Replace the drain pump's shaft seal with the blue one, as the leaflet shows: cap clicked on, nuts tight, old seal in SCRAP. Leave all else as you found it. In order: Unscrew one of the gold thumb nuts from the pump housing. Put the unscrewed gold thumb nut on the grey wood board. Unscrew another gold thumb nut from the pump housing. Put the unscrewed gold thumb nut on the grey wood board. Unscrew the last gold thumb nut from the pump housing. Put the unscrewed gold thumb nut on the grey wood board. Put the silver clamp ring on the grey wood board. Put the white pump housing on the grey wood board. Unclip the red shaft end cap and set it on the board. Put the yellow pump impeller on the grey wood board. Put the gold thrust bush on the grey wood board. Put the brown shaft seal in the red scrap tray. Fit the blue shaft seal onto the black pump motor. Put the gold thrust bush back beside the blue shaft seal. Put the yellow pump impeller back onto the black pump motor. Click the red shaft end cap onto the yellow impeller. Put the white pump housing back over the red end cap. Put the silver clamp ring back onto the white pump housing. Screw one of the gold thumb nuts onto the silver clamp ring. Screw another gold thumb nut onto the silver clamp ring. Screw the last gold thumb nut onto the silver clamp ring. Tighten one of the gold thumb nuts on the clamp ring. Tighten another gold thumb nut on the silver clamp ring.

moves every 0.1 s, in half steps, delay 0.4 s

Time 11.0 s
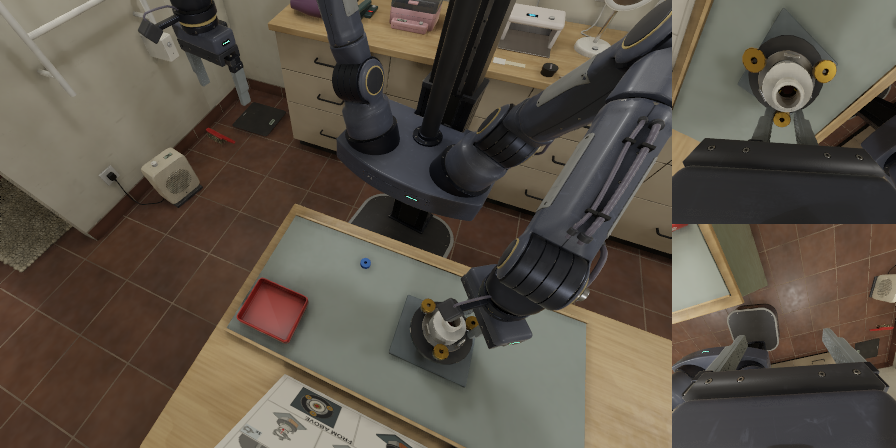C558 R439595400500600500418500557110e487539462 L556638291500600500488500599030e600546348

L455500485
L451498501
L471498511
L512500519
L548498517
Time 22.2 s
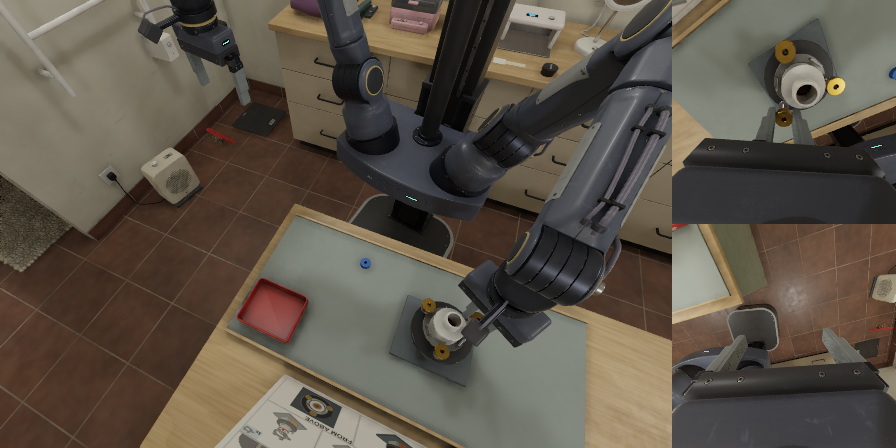C558 R439595400500600500418500557110e487539462 L558632292500600500444500583022e600544351

L537572552500460500500
L525582533500462500500
L512580519500466500500
L507568511502470501500
L504552505500478500500
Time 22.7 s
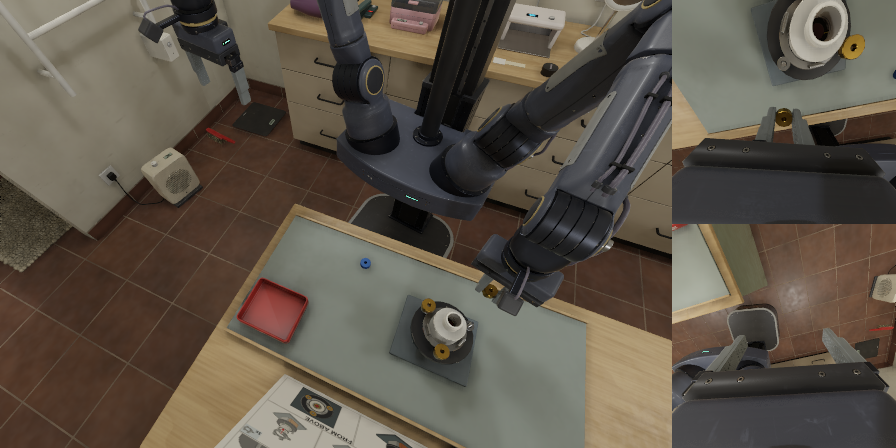C558 R439595400500600500418500557110e487539462 L569640306500600500420501560022e608540361

L503534502500488500500
L501518503499496502514
hold
L502500501
hold
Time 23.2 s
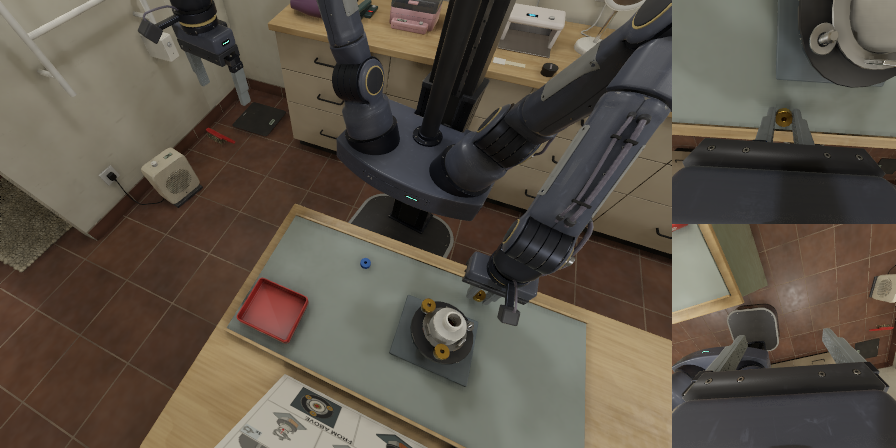C558 R439595400500600500418500557110e487539462 L571657309500600500408500540022e603542354

hold
hold
hold
hold
L499484502
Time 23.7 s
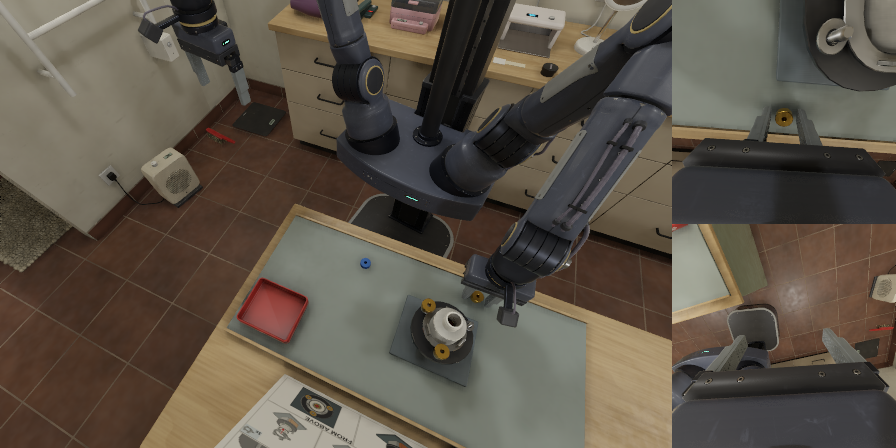C558 R439595400500600500418500557110e487539462 L571657309500600500408500540036e603543353

L499464502500502500500
L498438499500508500500
L493416491500514500500
L482404480500518500500
L468400467500520500500
L453410454501522498500
L442426441501522498500
